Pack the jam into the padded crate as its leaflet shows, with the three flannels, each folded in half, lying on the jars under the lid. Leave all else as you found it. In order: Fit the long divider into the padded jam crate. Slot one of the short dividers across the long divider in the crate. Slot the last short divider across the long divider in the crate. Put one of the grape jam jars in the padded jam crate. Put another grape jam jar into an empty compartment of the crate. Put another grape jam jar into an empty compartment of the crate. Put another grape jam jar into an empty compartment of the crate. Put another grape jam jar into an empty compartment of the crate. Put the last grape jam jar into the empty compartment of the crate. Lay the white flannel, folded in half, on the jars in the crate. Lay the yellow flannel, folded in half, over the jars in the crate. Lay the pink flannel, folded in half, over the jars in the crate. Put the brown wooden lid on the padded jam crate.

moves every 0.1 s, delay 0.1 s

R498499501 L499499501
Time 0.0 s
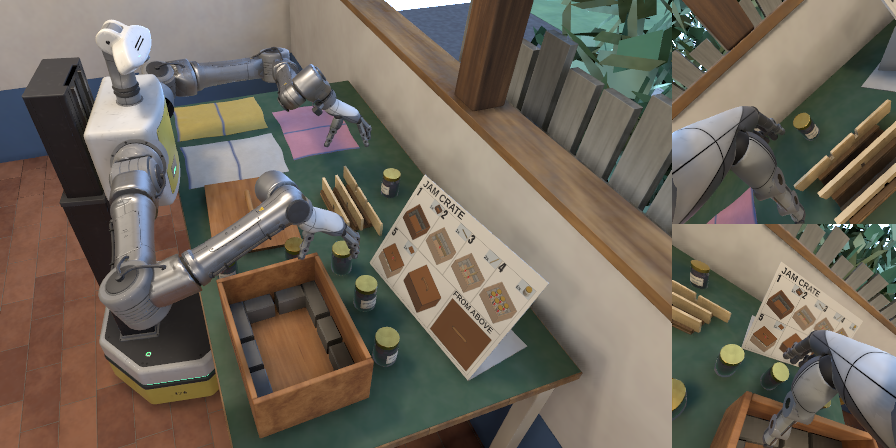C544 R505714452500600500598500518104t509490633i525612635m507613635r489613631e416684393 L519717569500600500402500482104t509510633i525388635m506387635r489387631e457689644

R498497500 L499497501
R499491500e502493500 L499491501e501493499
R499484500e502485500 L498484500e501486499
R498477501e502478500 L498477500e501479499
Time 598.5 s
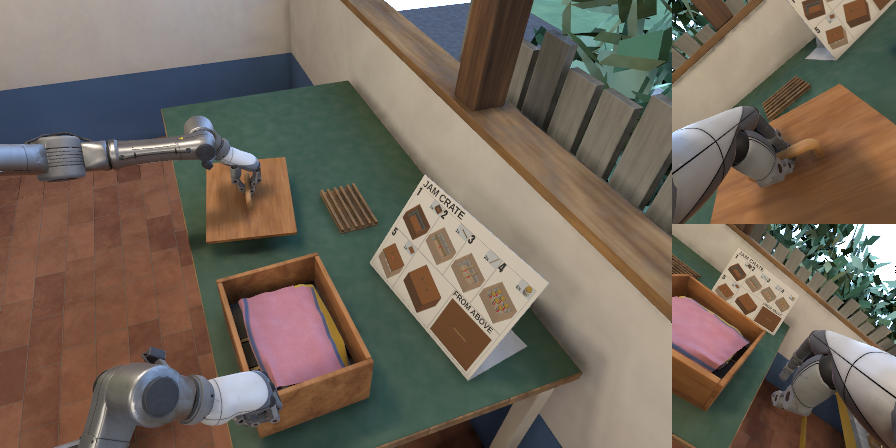C544 R477699342513599505592486537009t516532635i516569636m507547580r489543571e413690257 L445736533499600500404499473000t518456633i525445636m505451632r489447630e348672481

Lt496472487
Lt496472487
L499498498t496472487
Lt495472487
Lt495473487
Lt495473487r500504498
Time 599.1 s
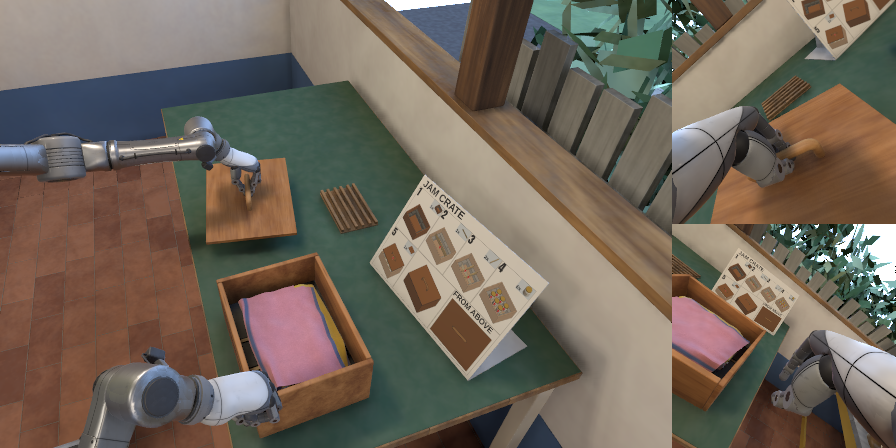C544 R477699342513599505592486537009t516532635i516569636m507547580r489543571e413690257 L445737533499600500404499473000t518456633i525445636m505451632r489447630e348672480

L499496499t495473487
L499494499t495473487
L500487497499500500500t495473487
L500479496498499500500t495473487e500492506
L501471494497499499500t495473487e498490508
L502466492496498499500t494473487e498490507
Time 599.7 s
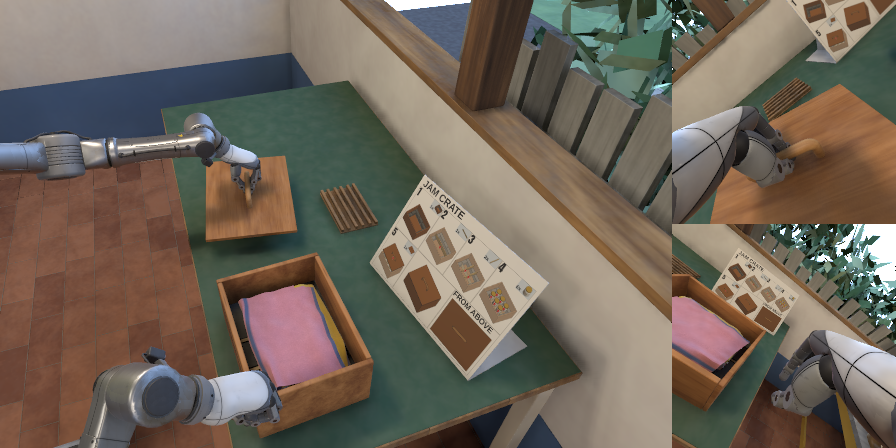C544 R477699342513599505592486537009t516532635i516569636m507547580r489543571e413690257 L446733533499600498404499472000t518456633i525445636m505451632r489447630e347671482

L503464489496498500500t494473487e500490506
L504465485496498500500t494473487
L505467481497498500500t494473488
L506470477498498500500t494473488
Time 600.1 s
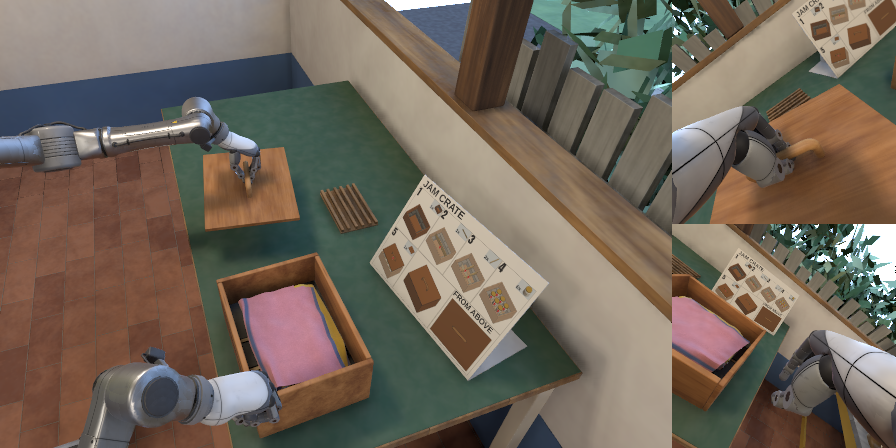C544 R477699342513599505592486537009t516532635i516569636m507547580r489543571e413690257 L447720529500600493405498470000t518456633i525445636m505451632r489448630e344668485

L508473474499497500500t494473488
L508476471t494473487
L509480469500498500500t494472487
L509483468500498500500t493473487
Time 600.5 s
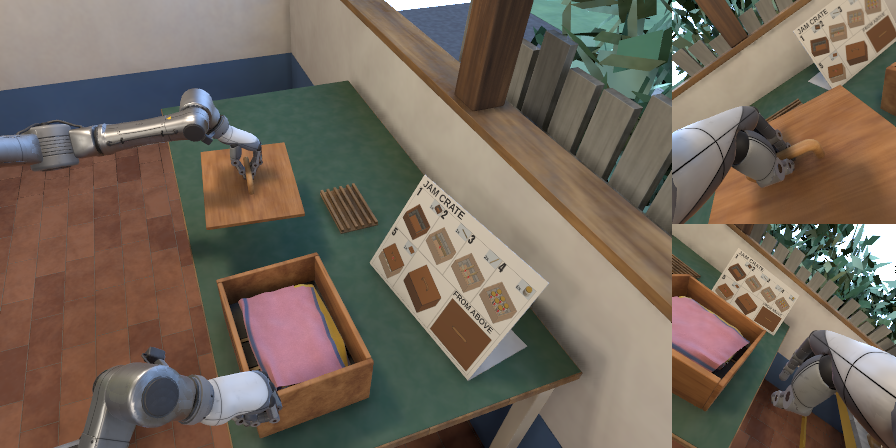C544 R477699342513599505592486537009t516532635i516569636m507547580r489543571e413690257 L450710518501600491406498466000t517457633i525446636m505451632r489448630e343668485

L510485467500498500500t493473487
L510487466500498500500t493473487
L510489466t493473487
L510491466500499501500t493473487
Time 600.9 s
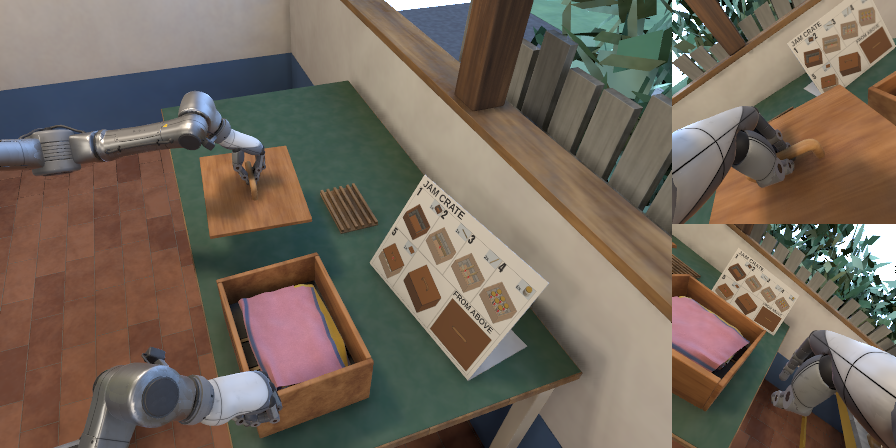C544 R477699342513599505592486537009t516532635i516569636m507547580r489543571e413690257 L455705505501600492407498463000t518456633i525446636m505451632r489448630e345670483

L510494465t493473487
L510495465500499500500t493473487
L510497465t493473487
L510497466500499500500t493473487
